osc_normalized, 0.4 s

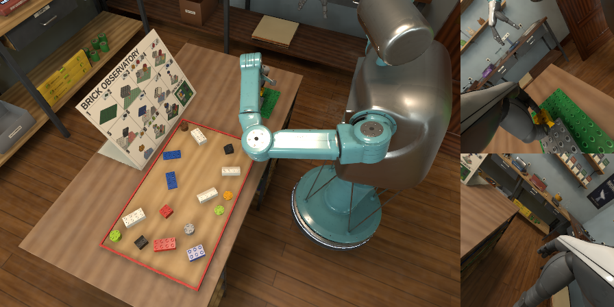R 419 -420 204, 0 0 -100, 98 -20 0, 96, tips 15 -12 123, 21 106 124, 4 106 125. L 510 -34 69, 1 0 -100, 2 100 0, 15, tips 15 -26 124, 15 -67 125, 6 -45 63. Base. Camera 309 808 888, 20 -51 -83, -93 -37 1

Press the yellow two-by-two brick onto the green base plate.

[0.000, 0.000, 0.000, 0.000, 0.000, 0.000, -1.00, 0.000, 0.000, 0.000, 0.000, 0.000, 0.000, 0.000, 0.000, 0.000, -0.067, -0.227, -0.161, 0.000, 0.000, 0.000, 0.99, 0.000, 0.000, 0.000, 0.000, 0.000, 0.000, 0.000, 0.000, 0.000, 0.000, 0.000, 0.000]
